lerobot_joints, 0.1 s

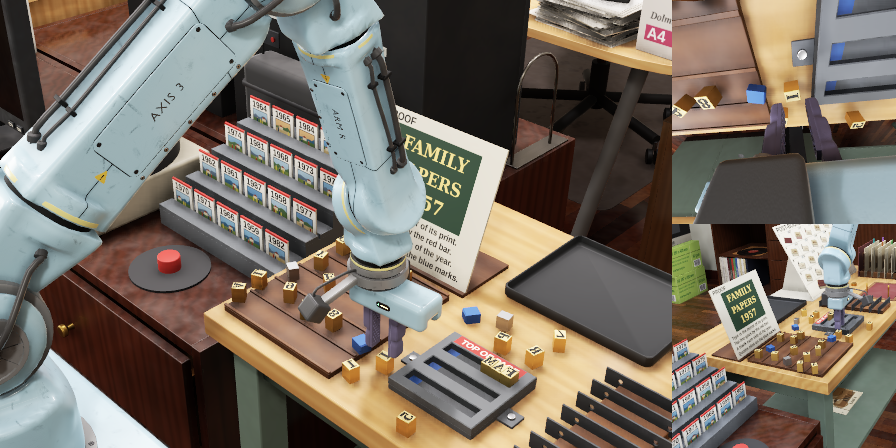R joints 15 43 5 120 -16 20 -11, 488 -80 40, 0 0 -100, 10 -100 0, 22. Torso joints 503. Base. Camera -194 -706 769, 60 61 -53, 71 -70 -1
{"j1.pos": 14.6, "j2.pos": 42.6, "j3.pos": 5.0, "j4.pos": 120.2, "j5.pos": -16.3, "j6.pos": 20.0, "j7.pos": -10.9, "grip.pos": 31, "t1.pos": 503.4, "forward.pos": 0.0, "left.pos": 0.0, "turn_left.pos": 0.0}

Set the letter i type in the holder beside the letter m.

{"j1.pos": 14.6, "j2.pos": 43.3, "j3.pos": 4.9, "j4.pos": 120.3, "j5.pos": -16.2, "j6.pos": 19.2, "j7.pos": -10.7, "grip.pos": 31, "t1.pos": 503.4, "forward.pos": 0.0, "left.pos": 0.1, "turn_left.pos": 0.0}
